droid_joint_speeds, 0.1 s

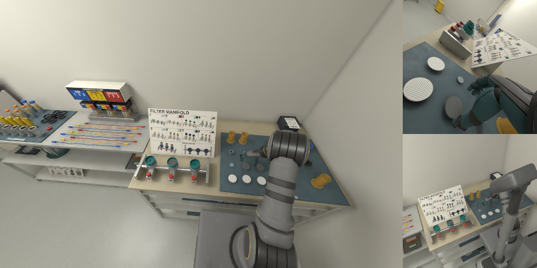R joints 7 44 -21 99 63 63 -136, 471 -58 863, 0 3 -100, 34 94 2, 60, tips 13 3 105, 18 76 106, 3 75 105. Torso joints 578. Base. Camera 20 167 1550, 68 8 -73, 11 -99 0

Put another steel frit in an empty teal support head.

[0.00, 0.00, 0.00, 0.00, 0.00, 0.00, 0.00, 0.26, 0.000, 0.000, 0.000, 0.000, 0.000, 0.000, 0.000, 0.000, 0.000, 0.000, 0.000, 0.000, 0.00]
